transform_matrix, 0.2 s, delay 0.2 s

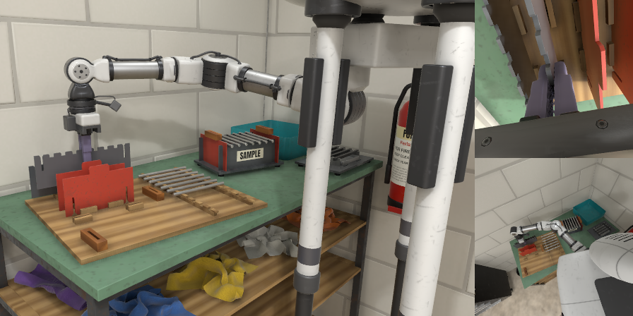R 586 537 124, 0 0 -100, -98 -22 0, 4. Base. Camera -523 687 413, 85 -46 -26, -47 -88 2
matrix: 0.215 -0.977 -0.003 0.586 -0.977 -0.215 -0.004 0.537 0.004 0.004 -1.000 0.124; gripper: 0.004
base: 0.000 0.000 0.000

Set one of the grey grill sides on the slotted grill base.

matrix: 0.224 -0.975 -0.001 0.585 -0.975 -0.224 -0.002 0.471 0.002 0.002 -1.000 0.204; gripper: 0.000
